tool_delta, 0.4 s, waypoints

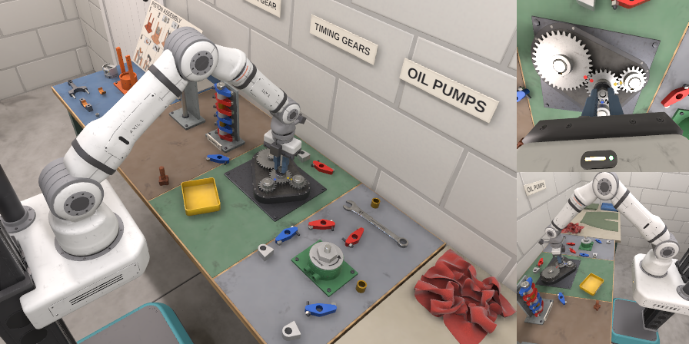R 84 923 1022, 0 100 -1, 80 0 -60, 18. Base. Camera 1009, 1 68 73, 100 -1 0

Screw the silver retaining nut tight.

R501499501500501506515
